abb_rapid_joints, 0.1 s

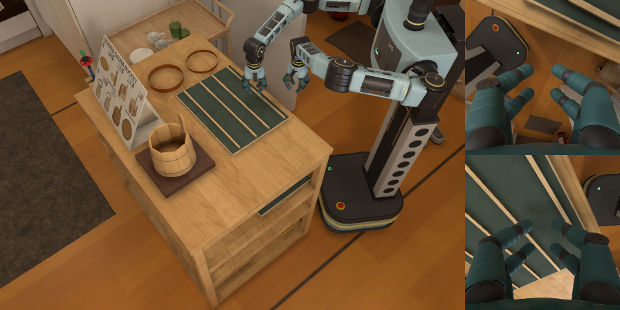R joints 92 22 -109 64 -80 74 43, 579 -143 96, 0 0 -100, -100 4 0, 21, tips 19 -19 131, 19 19 131, -19 19 131, -19 -19 131. L joints 97 -13 -112 72 -76 70 44, 400 -133 92, 0 0 -100, 79 -61 0, 22, tips 19 19 131, 19 -19 131, -19 -19 131, -19 19 131. Torso joints 765. Base. Camera 739 1045 1328, -2 -57 -82, -99 10 -5
T_ROB_R: MoveAbsJ [92.3,21.9,-109.1,64.3,-80.0,74.2,43.3], vmax, fine, tool0;
T_ROB_R: g_MoveTo 21.3;
T_ROB_R: Set_thumb [18.7,-19.0,131.1];
T_ROB_R: Set_index [18.6,18.5,131.0];
T_ROB_R: Set_middle [-18.6,18.5,130.7];
T_ROB_R: Set_ring [-18.6,-18.7,130.9];
T_ROB_L: MoveAbsJ [96.7,-13.4,-112.3,72.5,-75.9,69.7,44.3], vmax, fine, tool0;
T_ROB_L: g_MoveTo 21.9;
T_ROB_L: Set_thumb [18.7,19.1,130.9];
T_ROB_L: Set_index [18.6,-19.0,131.3];
T_ROB_L: Set_middle [-18.6,-19.3,131.2];
T_ROB_L: Set_ring [-18.6,18.8,130.8];
Set_torso [765.3];
Set_base [0.0,0.0,0.0];

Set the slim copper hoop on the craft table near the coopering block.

T_ROB_R: MoveAbsJ [92.2,21.8,-109.1,64.1,-80.0,74.2,43.1], vmax, fine, tool0;
T_ROB_R: g_MoveTo 22.0;
T_ROB_R: Set_thumb [18.7,-19.5,131.2];
T_ROB_R: Set_index [18.6,18.7,131.0];
T_ROB_R: Set_middle [-18.6,18.9,130.8];
T_ROB_R: Set_ring [-18.6,-19.0,130.9];
T_ROB_L: MoveAbsJ [96.6,-13.4,-112.3,72.3,-75.9,69.7,44.2], vmax, fine, tool0;
T_ROB_L: Set_thumb [18.7,19.9,130.9];
T_ROB_L: Set_index [18.6,-19.7,131.3];
T_ROB_L: Set_middle [-18.6,-19.6,131.1];
T_ROB_L: Set_ring [-18.6,19.6,130.8];
Set_base [26.0,-51.1,2.0];
